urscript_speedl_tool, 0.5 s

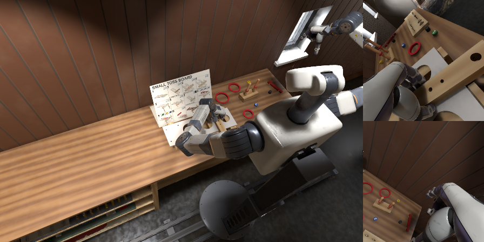R 714 764 999, 0 100 0, -40 0 91, 71, tips 15 -12 123, 15 105 124, 6 43 75, -10 40 67, -21 39 62. L 315 1277 858, -1 100 4, -95 0 -32, 35, tips 15 -21 124, 21 -70 126, 4 -70 125, -13 -70 122, -28 -66 109. Base. Camera 1362, 5 84 55, 100 -6 0

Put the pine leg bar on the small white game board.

speedl(in_tool([0.000, 0.000, 0.000, 0.00, 0.00, 0.00]), a=5) # right
rq_move(162) # right
set_thumb([0.001, 0.038, -0.022]) # right
set_index([0.002, -0.046, -0.035]) # right
set_middle([0.000, 0.000, 0.000]) # right
set_ring([0.000, 0.001, -0.003]) # right
set_little([0.000, 0.001, -0.002]) # right
speedl(in_tool([0.000, 0.000, 0.000, 0.00, 0.00, 0.00]), a=5) # left
rq_move(116) # left
set_thumb([0.000, 0.056, 0.009]) # left
set_index([0.001, -0.042, 0.005]) # left
set_middle([0.000, -0.030, 0.004]) # left
set_ring([0.000, -0.025, 0.001]) # left
set_little([-0.002, -0.025, 0.001]) # left
set_base([0.000, 0.000, 0.000])
